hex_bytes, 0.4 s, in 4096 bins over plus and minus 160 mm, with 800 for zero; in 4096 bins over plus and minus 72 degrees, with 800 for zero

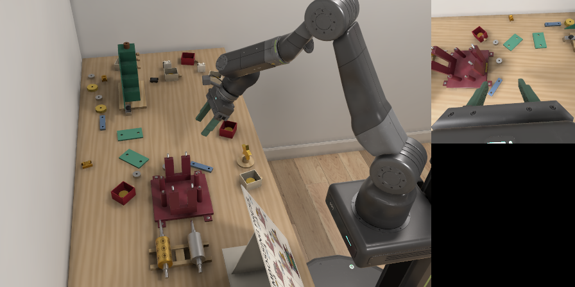R -25 941 1132, -56 82 -15, -26 -1 97, 66. Base. Camera 1097, 1 67 74, 100 -2 0

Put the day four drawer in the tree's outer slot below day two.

4FD3B46298417FC7A4665800800800
